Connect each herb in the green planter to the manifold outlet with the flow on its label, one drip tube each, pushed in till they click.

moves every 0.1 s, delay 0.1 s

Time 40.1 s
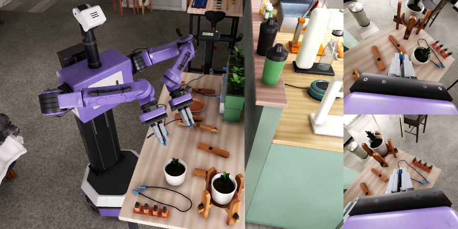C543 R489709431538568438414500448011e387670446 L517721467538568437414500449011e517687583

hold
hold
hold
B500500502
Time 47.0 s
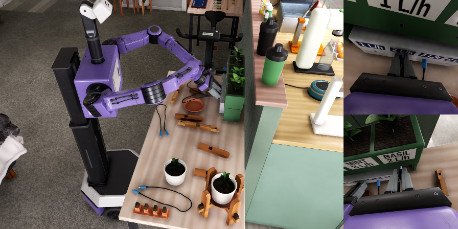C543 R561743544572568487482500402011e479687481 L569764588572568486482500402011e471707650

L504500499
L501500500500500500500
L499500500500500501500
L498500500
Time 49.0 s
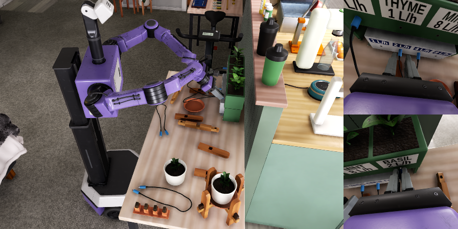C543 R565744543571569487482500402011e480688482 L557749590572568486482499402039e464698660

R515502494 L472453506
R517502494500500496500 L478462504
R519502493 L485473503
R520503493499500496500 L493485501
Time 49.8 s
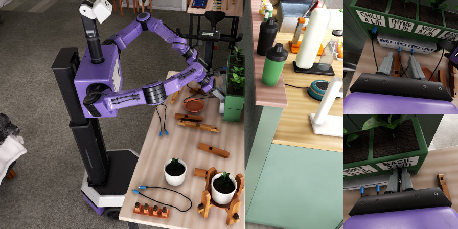C543 R566744543573567486482500402011e480689483 L546733592572568486482499402042e457692665

hold
R518502493
R514502495500500498500
R509501497500500499500
R505500498500500500500
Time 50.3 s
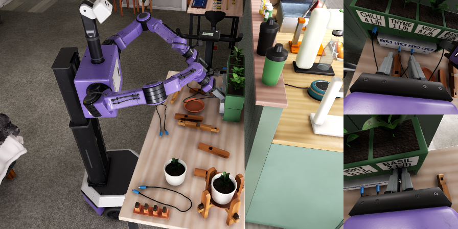C543 R566744543573567486482500402011e480689483 L547733592572568486482499402042e457692665

R502500499500500501500
R499499500
hold
R499499500500499501500
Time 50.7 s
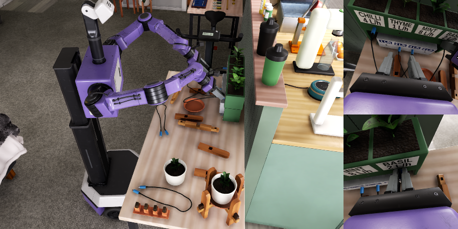C543 R566744543572568486482500402011e480688482 L548734592572568486482499402042e457692665

hold
hold
hold
hold
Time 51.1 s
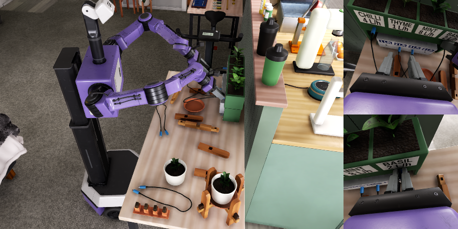C543 R566744543572568487482500402011e480688482 L548734592572569486482499402042e457692665

hold
L499499500
hold
hold
R498499501
hold
R497499501
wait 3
R499499500500500500500
hold
hold
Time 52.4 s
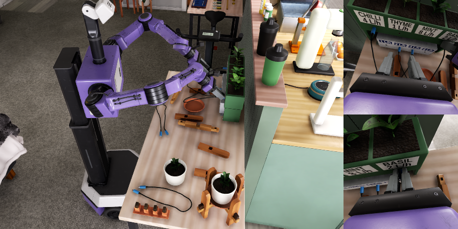C543 R566744543572568487482500402011e480688482 L548734592572569486482499402042e457692665

hold
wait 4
R499499500500500500513
hold
hold
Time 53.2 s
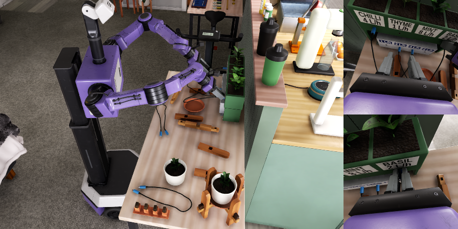C543 R566744543572568487482500402023e480688482 L548734592572569486482499402042e457692665

hold
R499499500
R492494502500500501500
R483486504 L498500499500501500500
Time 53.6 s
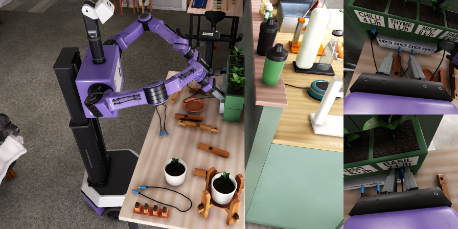C543 R565743543572568487482500402024e479688482 L548734592572569486482499402042e457692665

R472474505 L493500492500503500500
R464466502500501500518 L487500482500506500500
R459463489500503500500 L478500467500510500500
R457464474500506500500 L471500455500514500500
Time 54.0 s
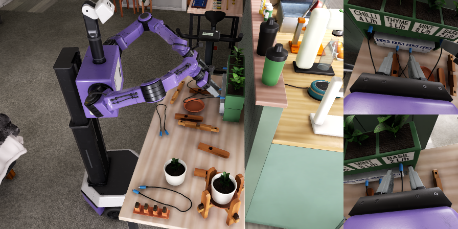C543 R555734543572568486482500402042e476680478 L545734587571569482476499403042e457692665

R456467461500508501500 L464501446500517500500
R456469455500510501500 L461501442500518500500
R456471452500510501500 L460502440500519500500
R456471452500510500500 L459502440500519500500
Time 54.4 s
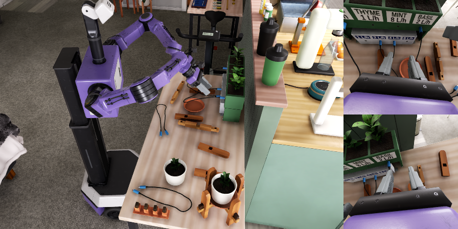C543 R541723530570568480473500404042e467672466 L533734569566568469458500409042e460690661

R456471452500510500500 L459502440500519500500
R456471451500511500500 L459501440500519500500
R456471451500511501500 L459501440499519500500
R456472452499511501500 L458502440499519500500
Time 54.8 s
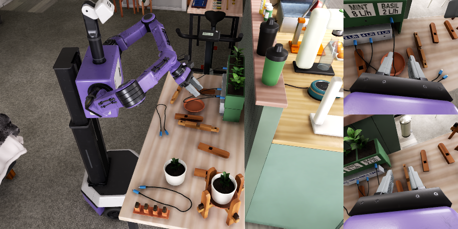C543 R529715516569568474464501407042e458669457 L522735552559569458442500418042e464689656

R458473454499510501500 L458504440499519500500
R461475457499509501500 L458507441500519500500
R468480465500508501500 L459511442500519500500
R477485474500506500500 L460516443500519500500
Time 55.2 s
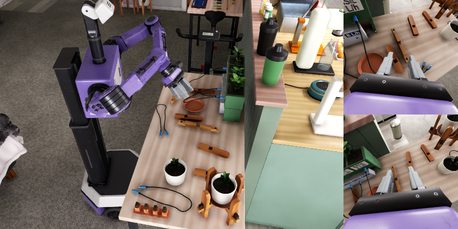C543 R514705500565568466453500411042e442667444 L507737530548568445425500434042e471689643

R487491485 L461524446499518500500
L464531450499517500500
R498498498 L467536455499515500500
L471538461500513500500
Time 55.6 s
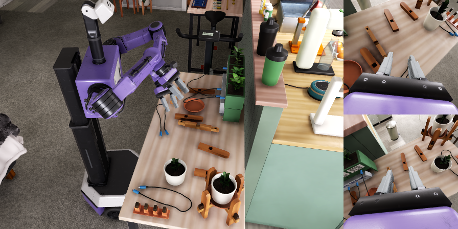C543 R511703497564568464451500413042e438668441 L495745513536568436413500450042e476693630

L478532470500510500500
L484524479500507500500
L491514488
L495508495
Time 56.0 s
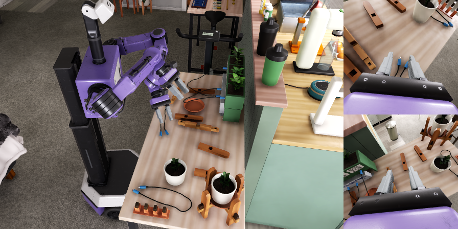C543 R511703496564568464451500413042e438668441 L489754504530568434409500459042e479699622

L498503498499501500500
hold
L500500500
hold
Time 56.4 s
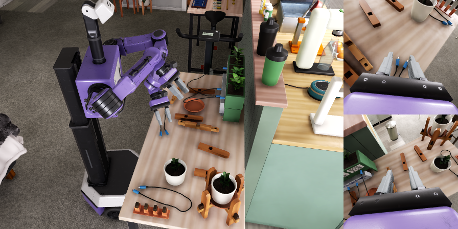C543 R511703496564568464451500413042e438668441 L488755504530568433409500459042e479699622

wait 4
L501500500
hold
hold
hold
L500501500500500500480
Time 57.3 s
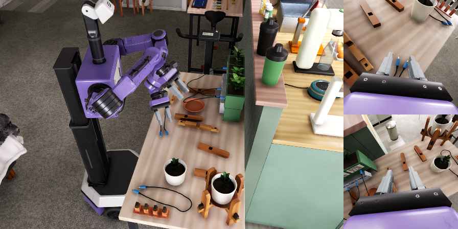C543 R511703496564568464451500413042e438668441 L489755504530568433409499459042e479700622

L500509499
L501520498501500500500
L501531497501499500500
L502537498
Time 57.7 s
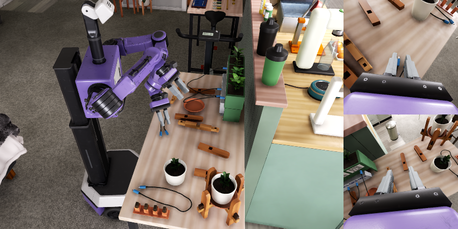C543 R511703496564568464451500413042e438668441 L489760503530568433409500459022e479702621

L501535499
L500528500
L500517500
hold
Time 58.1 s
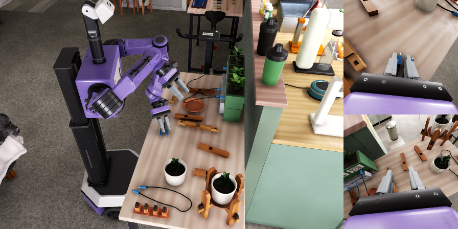C543 R511703496564568464451500413042e438668441 L489770503530568434409500459022e480708619

L500503500
hold
hold
L500500500500500500478
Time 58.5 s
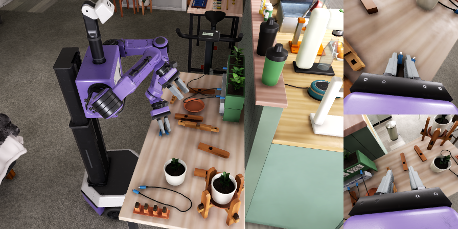C543 R511703496564568464451500413042e438668441 L489771503530568434409500458022e480709619

hold
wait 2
L500499500
L500492500
L500483501
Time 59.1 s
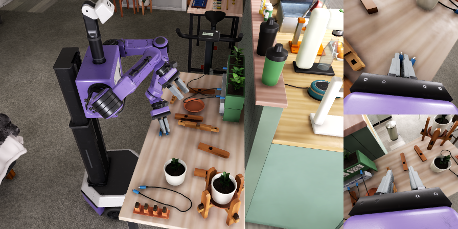C543 R511703496564568464451500413042e438668441 L489770503530568434409500459011e480709619

L502471503
L505463508
L512459517
L520458527
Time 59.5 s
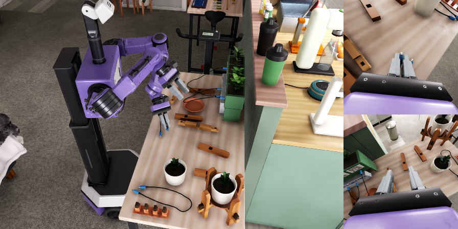C543 R511703496564568464451500413042e438668441 L491760505530568434409500458011e479702623

L526459536
R499501501500501500500 L529461540
R496508501500504500500 L531462542
R491517501500507500500 L531463542e484489541
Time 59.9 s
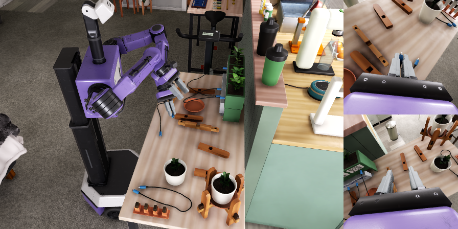C543 R511704497563568463450500414042e438667442 L500747517530568434409500458011e475695636

R484530502500512501500 L530464540e484492537
R477541503500517501500 L528467538e485496533
R472550503500521500500 L522473530
R469554504500523500500 L516480523
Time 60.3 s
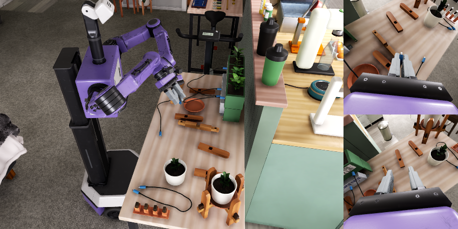C543 R504715497556568453436500423042e443666446 L509736530530568434409500458011e470693647

R467556504500524500500 L510488513
R467557504500524501500
R467558504500524501500
R467557504500524500500
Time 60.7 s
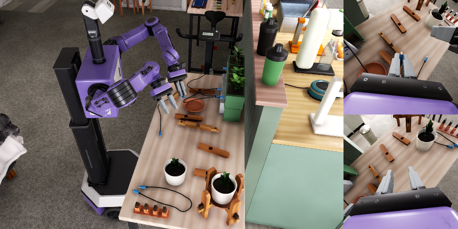C543 R494734498542568440418500443042e454666455 L511733533530568434409500459011e469692649

R467555505500524500500
R469551505500522500500
R475542504500518501500
R482531503500513501500
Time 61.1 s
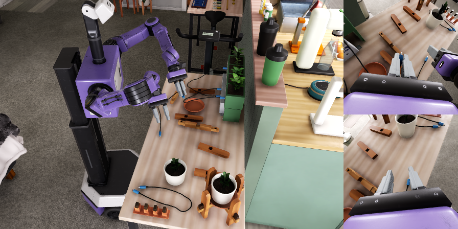C543 R484751500526568431406500465042e467674464 L511733533530568434409500458011e469692649

R489519502501508500500
hold
hold
R499501500
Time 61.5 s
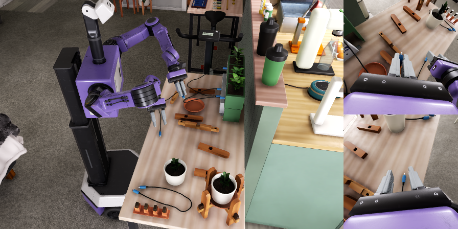C543 R481756500521568430404500472042e470678465 L511733533530568434409500459011e469692649

hold
hold
R500509500500500500488
R500519500
R500531501499501500500
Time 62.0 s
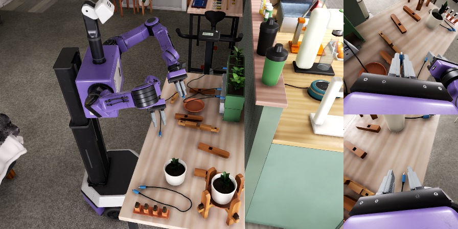C543 R481758500521568430404500472030e471679466 L511733533530568434409500458011e469692649

R500536501
R500534501
R499527500
R499517500
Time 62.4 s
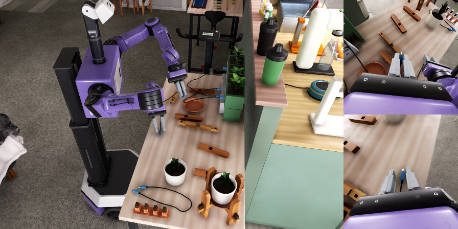C543 R481769501520568429404500473030e476687469 L511733533530568434409500458011e469692649

hold
hold
hold
R500500500501500501470
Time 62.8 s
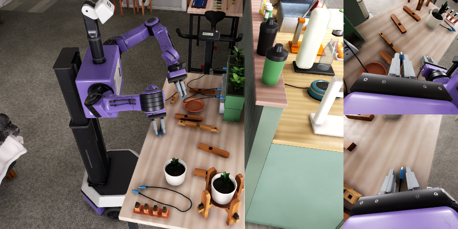C543 R481771501520568429404500473030e476688469 L511733533530568434409500459011e469692649

hold
hold
R500500500500500500500
R500499500
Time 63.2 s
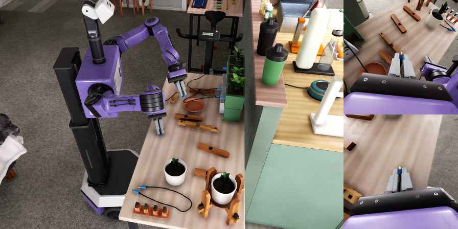C543 R481771501520568430404499473011e476688469 L511733533530568434409500459011e469692649

R500491500 L501500503500498500500
R501480501500499500500 L504500506500496500500
R505465504500496500500 L507500510500492500500
R511453509500491500500 L509500514500489500500
R519445514500485500500 L513500520500486500500
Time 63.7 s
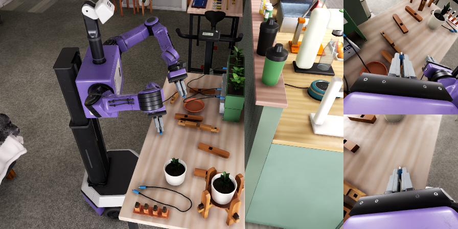C543 R482764501521568430405500470011e473682467 L513733535534568435411500454011e468692651

R525443520499481500500 L517500526500483500500
R533450526499478500500 L522501533500482500500
R540459533499477499500 L525501537501481500500
R546470538500476500500 L527500541501482499500
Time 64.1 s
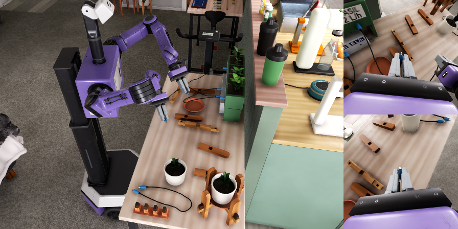C543 R491747508535568436413499451011e467671469 L518734544545568442421500438011e465690655

R550478541500476500500 L528501544500482500500
R553485544500475500500 L529500546500482500500
R554489546500475499500 L530500547500481500500
R555492548501475499500 L530500547500481500500
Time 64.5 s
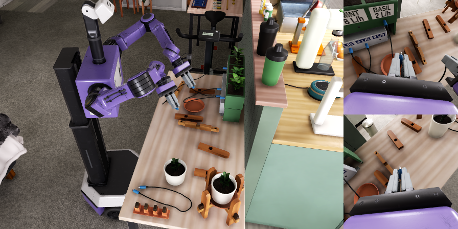C543 R506739521550568447429498430011e468669475 L527734558556568453435500424011e460690660

R556493548501475499500 L530500548501481500500
R556494548501475500500 L530500548501482500500
R556495548501475500500 L530499548500482499500
R556498548501476499500 L530500548500482499500
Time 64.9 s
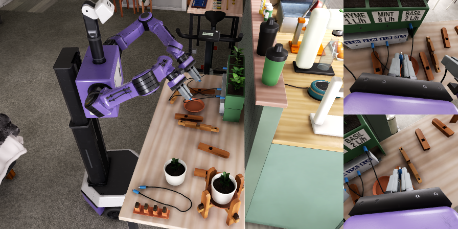C543 R524737537563569463450499413011e472673481 L537734574564569466453500412011e457690664

R556503547501476499500 L530500548500482500500
R554516541501478499500 L532501547500482500500
R550529534501482499500 L534502544501483500500
R540544520501488499500 L538506532501486500500
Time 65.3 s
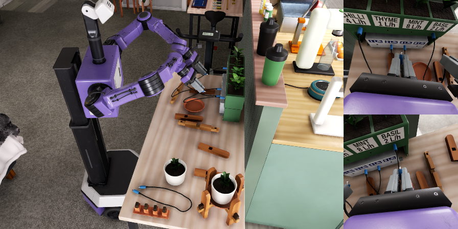C543 R542738552570569480474499404011e478682486 L547734589570568479471500404011e456691666

R531555509 L540511520500490500500
R525559500500497500500 L537518507
R523556496 L530522500
R521544495 L521522497
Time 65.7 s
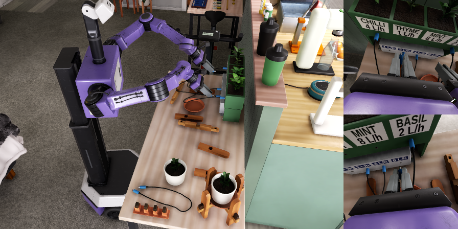C543 R553755556572568486481499402011e482693490 L559738596571569487482500402011e461693661

R518529496 L514517497
R513516497 L507510498
L503505499
R503503498
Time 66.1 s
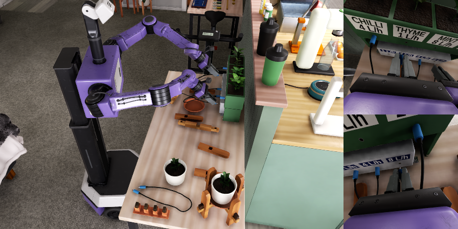C543 R558764554572568486482499402011e483699491 L564743595572568487482500402011e463695659

hold
L500500500
hold
hold
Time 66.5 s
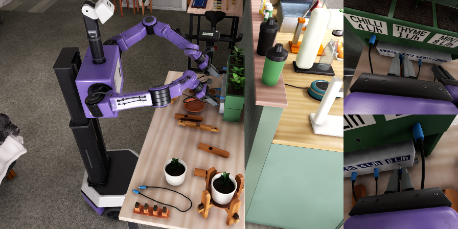C543 R559764554572568486482499402011e483699491 L564744595572568487482500402011e463695659

R502499500501500500500
R505498499
R507498498501500499500
R508499498
R508499498
